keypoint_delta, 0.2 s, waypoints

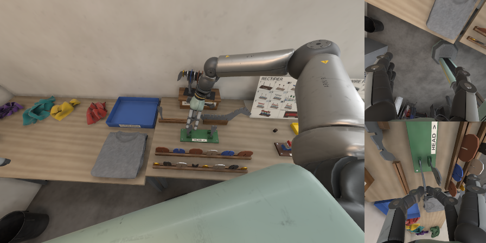R 50 567 454, -26 96 -11, -2 -12 -99, 0, tips 0 -9 144, 23 89 140, 0 7 146, -23 89 140. L -507 291 77, 0 100 0, 96 0 28, 126, tips 0 76 145, 23 -74 147, 0 -74 147, -23 -74 147. Base. Head -16 53. Camera 751, 0 80 60, 100 0 0

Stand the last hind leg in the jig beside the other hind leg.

R500505500498499500498499500t500513494i500500500m500479489r500500500 L500500500500500500500500500 B500500500 E501500
